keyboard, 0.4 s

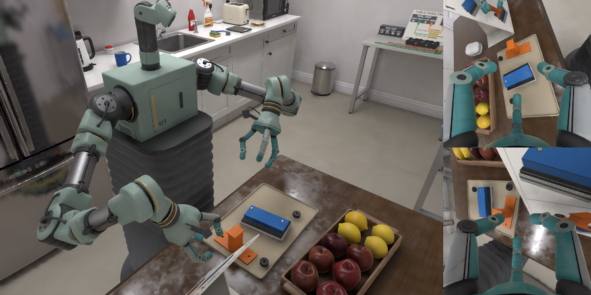R -37 640 555, 53 81 24, -74 58 -34, 50, tips 0 -33 147, 28 16 146, -29 17 146. L 105 584 830, -30 70 -64, -86 9 50, 78, tips 0 47 147, 41 -23 146, -41 -24 146. Base. Camera 798, 0 55 84, 100 1 0

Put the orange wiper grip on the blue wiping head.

R> s1 index 0 0 1 L> a15 f46 s73 i7 e8 l1
